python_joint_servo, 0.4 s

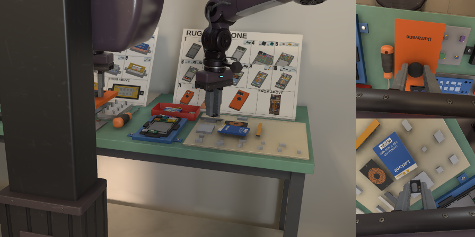R joints 79 46 -101 101 -73 -12 89, 442 -202 921, 0 0 -100, -82 57 0, 19. L joints 78 43 -96 110 -80 -13 155, 411 158 953, 0 0 -100, 0 100 0, 28. Torso joints 839. Base. Camera -723 -377 1283, 92 22 -31, 24 -97 2
right.servo_j([1.371, 0.807, -1.755, 1.766, -1.273, -0.203, 1.548])
right.gripper.move(0.019)
left.servo_j([1.364, 0.756, -1.668, 1.911, -1.391, -0.229, 2.714])
left.gripper.move(0.028)
torso.move(0.839)
base.move(0.000, 0.000, 0.000)

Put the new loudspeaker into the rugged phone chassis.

right.servo_j([1.412, 0.633, -1.852, 1.916, -1.255, -0.248, 1.528])
right.gripper.move(0.000)
left.servo_j([1.363, 0.757, -1.669, 1.910, -1.390, -0.229, 2.712])
left.gripper.move(0.000)
